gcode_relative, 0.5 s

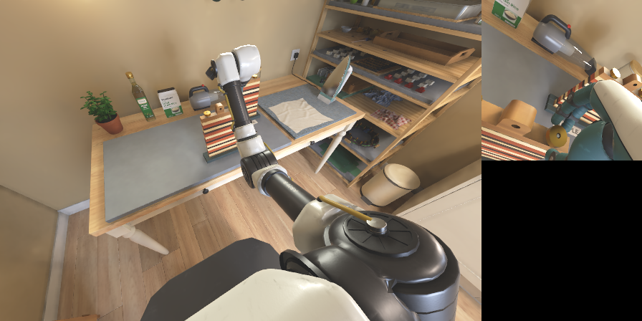R 624 -302 293, 0 0 -100, 99 -15 0, 27, tips 14 25 124, 24 68 126, 6 67 125, -10 41 57, -22 41 52. Base. Head -29 49. Camera 80 -41 666, 55 -31 -78, -48 -88 2

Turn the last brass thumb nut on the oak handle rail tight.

G91 G1 X0.9 Y-0.3 Z0.3 A-0.3 B-0.2 C46.5 S21.4
M100 (thumb) 1.6 4.4 -0.2
M100 (index) -0.9 -5.0 -1.2
M100 (middle) 0.0 -3.2 0.0
M100 (ring) 0.1 -0.2 8.8
M100 (little) 0.3 -1.7 7.3
